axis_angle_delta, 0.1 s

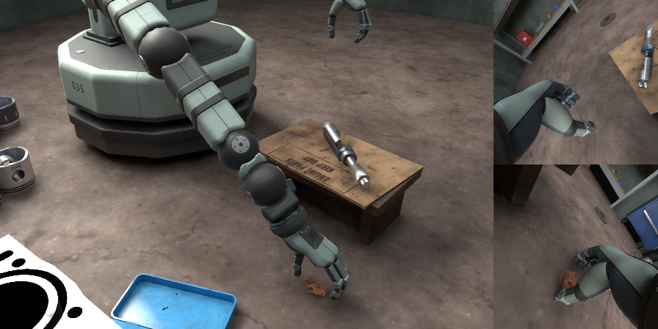R 688 -266 19, 2 2 -100, 99 16 2, 64, tips 12 1 105, 17 78 105, 4 77 105, -11 78 102. L 460 173 306, -2 -10 -99, -97 -24 5, 47, tips 13 -9 104, 17 -69 105, 3 -69 105, -10 -69 103. Camera 970 -806 624, -54 66 -53, 77 64 0

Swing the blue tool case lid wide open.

right position: 0.0 0.0 -0.1; gripper: 6.4; thumb: 0.0 0.0 0.0; middle: 0.0 0.0 0.0; ring: 0.0 0.0 0.0
left position: 0.0 0.0 0.0; rotation: -0.17 0.00 0.98 0.1; gripper: 4.7; thumb: 0.0 0.0 0.0; index: 0.0 0.0 0.0; middle: 0.0 -0.1 0.0; ring: 0.0 0.0 0.0
